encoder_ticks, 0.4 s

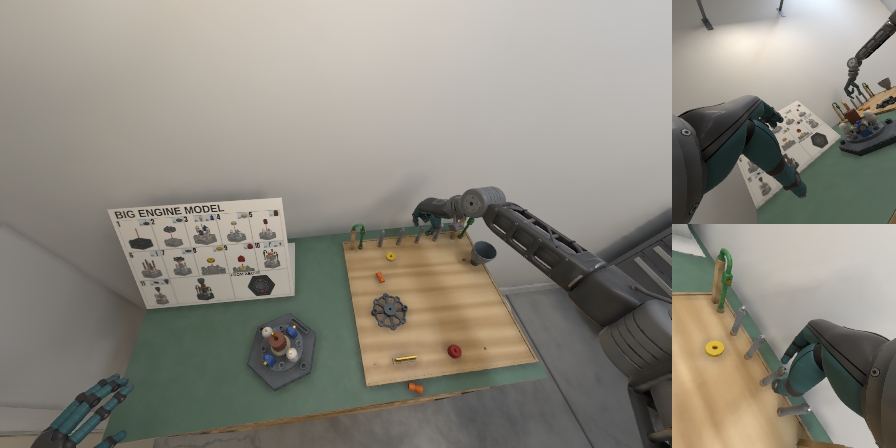R joints 65 48 -73 64 88 -46 -21, 687 -342 90, 0 0 -100, 87 50 0, 17, tips 15 24 124, 15 69 126, 6 43 74, -10 40 66. L joints 93 132 -137 126 11 40 38, 299 376 150, 64 -42 -64, -55 34 -76, 96, tips 15 12 123, 21 -106 124, 4 -106 125, -13 -107 122. Torso joints 502. Base. Camera 235 -9 720, 62 -8 -78, -12 -99 0
2792,2593,1217,2782,3051,1524,1815,17,15,24,124,15,69,126,6,43,74,-10,40,66,3101,3546,490,3481,2178,2506,2482,96,15,12,123,21,-106,124,4,-106,125,-13,-107,122,502,0,0,2048

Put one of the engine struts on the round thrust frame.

2782,2588,1219,2774,3051,1533,1808,6,15,32,124,15,59,126,6,43,74,-10,40,66,3101,3546,490,3481,2178,2506,2481,96,15,12,123,21,-106,124,4,-106,125,-13,-107,122,502,0,0,2048
